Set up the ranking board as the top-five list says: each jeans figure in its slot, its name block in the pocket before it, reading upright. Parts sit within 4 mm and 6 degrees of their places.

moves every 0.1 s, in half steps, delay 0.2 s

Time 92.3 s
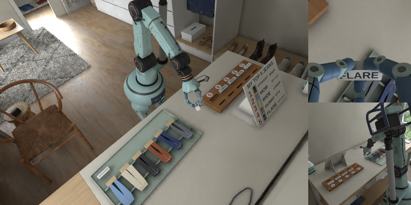C548 R525717434529588462445482418023t500482645i515507645m479512647e462616516

R537512537527528499500i494502498m509492496
R537514537525528501500
R537514535525528501500
R537514535524528504500i497499499m511495496
R539516535525530508500
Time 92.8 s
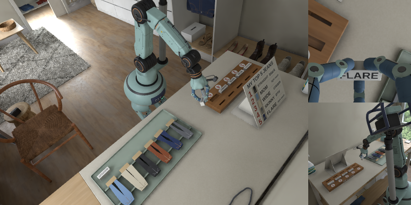C548 R535721445523595477425502434023t500482645i514507644m478511647e467618511

R538518533524530510500
R538520531522530511500
R538522531518530514500
R538524531516530514500i495501498m509493496
R539530529514524515500
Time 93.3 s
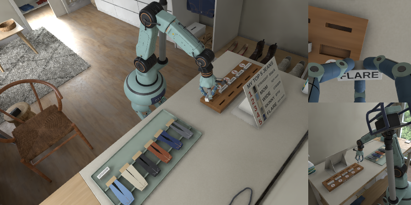C548 R544725454511599493409507459023t500482645i515506645m479512647e477622505

R539534527512518513500
R528530519507508510500
R517522510504502505500
R507512504
hold
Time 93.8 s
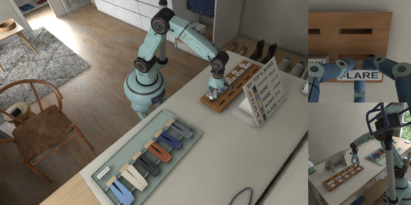C548 R554733462497600503402498478023t500482645i515506644m479512647e490629499

hold
hold
R499502498502500501500
R500506500503500503500
R500510500505502503500
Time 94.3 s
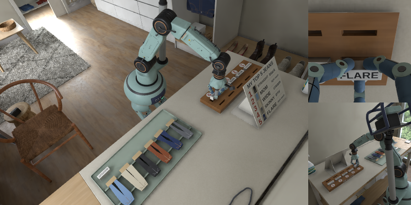C548 R555734462497600504402498478023t500482645i515506644m479512647e492630498

R498512501505502505500i495502499m509493496
R498512501
R500510500
R500510500
R500510500
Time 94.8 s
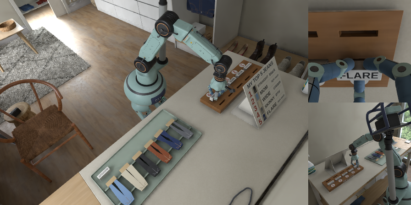C548 R554737462494600508402495479023t500482645i515507644m479512647e494632497

R500510500
R500512500
hold
R498504501
hold
